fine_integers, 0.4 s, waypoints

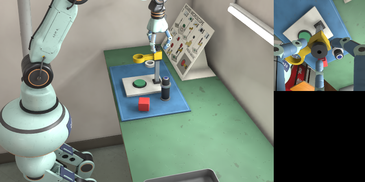R 512 81 222, 0 1 -100, 39 -92 -1, 56, tips 0 -36 147, 31 18 146, -31 18 146. Base. Camera 160 -1113 852, 16 80 -58, 97 -22 -3
51195,8096,22203,-30697,-6171,12,5587,0,-3580,14655,3149,1773,14637,-3103,1800,14615,0,0,0

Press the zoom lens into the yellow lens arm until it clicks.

51309,5653,24341,-30696,-6174,9,5671,0,-3571,14657,3122,1808,14691,-3128,1801,14612,-7,29,-1
